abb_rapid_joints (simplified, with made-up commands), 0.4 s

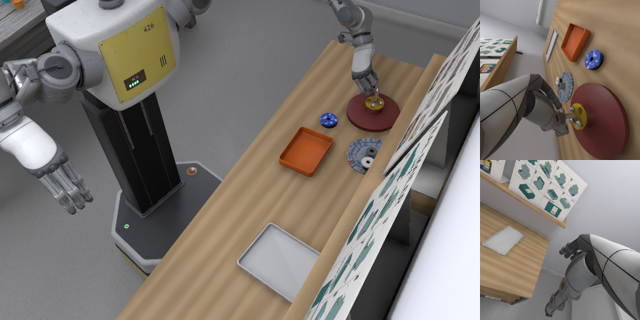R joints 60 116 -30 110 -71 76 -157, 443 -408 496, 0 0 -100, 100 0 0, 104, tips 9 -10 133, 25 112 135, 7 113 135, -11 113 131. L joints 13 94 -34 105 127 -24 -97, 562 538 102, 56 15 -81, -29 96 -2, 3, tips 17 -36 122, 19 -63 123, 7 -49 67, -11 -47 60. Torso joints 730. Base. Camera 1070 -522 1187, -46 41 -78, 73 68 -7
T_ROB_R: MoveAbsJ [59.6,115.9,-29.5,109.8,-71.4,76.4,-156.6], v10, fine, tool0;
T_ROB_R: g_MoveTo 103.7;
T_ROB_R: Set_thumb [8.8,-10.0,133.1];
T_ROB_R: Set_index [24.9,112.2,134.9];
T_ROB_R: Set_middle [6.5,112.7,135.3];
T_ROB_R: Set_ring [-11.4,113.1,131.3];
T_ROB_L: MoveAbsJ [12.9,94.0,-33.7,104.6,127.2,-24.2,-97.3], v10, fine, tool0;
T_ROB_L: g_MoveTo 3.4;
T_ROB_L: Set_thumb [17.3,-36.4,122.2];
T_ROB_L: Set_index [18.7,-63.3,123.4];
T_ROB_L: Set_middle [7.0,-48.7,67.4];
T_ROB_L: Set_ring [-10.7,-46.9,60.2];
Set_torso [730.2];
Set_base [0.0,0.0,0.0];

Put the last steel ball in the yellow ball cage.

T_ROB_R: MoveAbsJ [59.7,115.8,-29.3,109.7,-71.4,76.8,-156.6], v10, fine, tool0;
T_ROB_L: MoveAbsJ [12.7,89.9,-35.9,102.4,124.8,-22.4,-99.6], v150, fine, tool0;
T_ROB_L: g_MoveTo 0.0;
T_ROB_L: Set_thumb [17.2,-43.9,119.2];
T_ROB_L: Set_index [19.8,-56.0,119.9];
T_ROB_L: Set_middle [7.0,-48.5,67.7];
T_ROB_L: Set_ring [-10.7,-46.3,60.5];
Set_torso [729.4];
Set_base [0.1,0.0,0.0];
